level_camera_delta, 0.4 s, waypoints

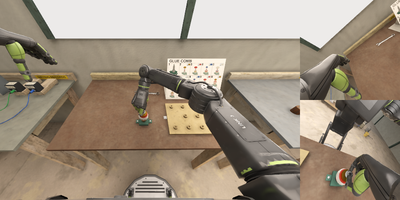R -38 466 355, -1 100 0, -33 0 -94, 5, tips 17 32 107, 18 59 108, 6 45 63, -11 43 56, -22 42 51. L -389 182 330, 0 100 0, 0 0 -100, 96, tips 15 12 123, 21 -106 124, 4 -106 125, -13 -107 122, -28 -104 102. Base. Head 0 46. Camera 563, 0 72 69, 100 0 0

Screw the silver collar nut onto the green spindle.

R499501499499501501495t501503498i500495498m500500500r500500500l501500500 L500500500500500500500 B500500500
